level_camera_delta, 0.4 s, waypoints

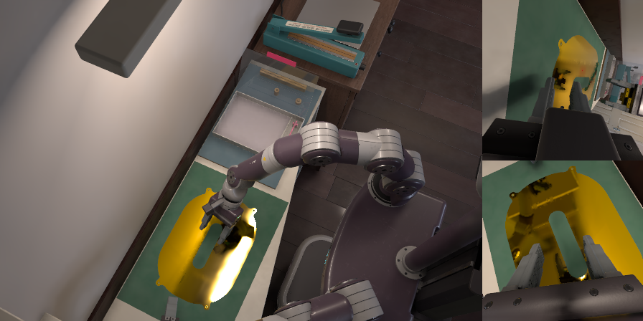R -89 1337 364, -38 79 -48, -78 1 63, 60. L -206 1375 158, 0 52 85, 24 -83 51, 26. Base. Camera 1419, 0 91 41, 100 0 0

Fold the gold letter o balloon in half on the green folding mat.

R441522417501480500500 L500500500500500500500 B500500500
